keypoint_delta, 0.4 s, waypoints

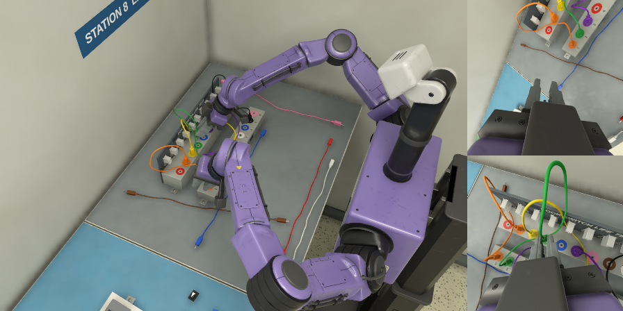R -112 1019 968, -57 82 -5, -10 0 99, 11. L -89 919 679, -43 86 28, 89 45 -4, 21. Base. Camera 1149, 0 76 65, 100 0 0

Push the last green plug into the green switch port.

R502516495499500512501500491 B500500500
